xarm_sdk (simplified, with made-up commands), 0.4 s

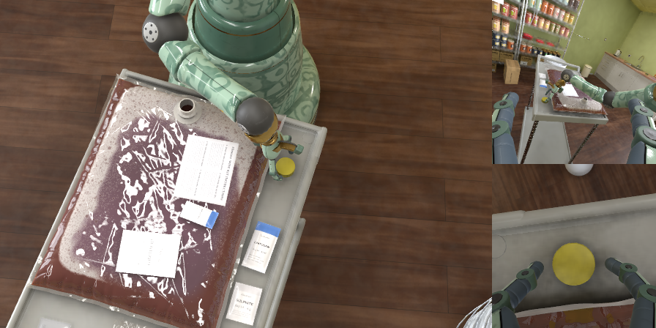R 424 -360 807, 35 12 -93, 32 -95 -1, 49, tips 0 -30 97, 0 30 97. L 341 69 1147, 10 -99 -7, -94 -12 32, 83, tips 0 50 96, 0 -49 97. Camera 721 -816 2097, -25 29 -92, 76 65 0
right.set_servo_cartesian([423.9, -360.0, 807.1, -179.7, -22.1, 18.4])
right.set_gripper_position(498)
right.move_thumb(0.0, -29.9, 96.6)
right.move_index(0.0, 29.8, 96.7)
left.set_servo_cartesian([341.3, 69.2, 1147.2, 102.6, -71.1, -6.3])
left.set_gripper_position(850)
left.move_thumb(0.0, 49.7, 96.4)
left.move_index(0.0, -49.4, 96.7)

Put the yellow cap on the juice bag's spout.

right.set_servo_cartesian([423.5, -360.1, 798.1, -179.7, -22.1, 18.4])
right.set_gripper_position(504)
right.move_thumb(0.0, -30.4, 96.8)
right.move_index(0.0, 30.2, 97.3)
left.set_servo_cartesian([341.3, 69.2, 1147.2, 102.5, -71.1, -6.2])
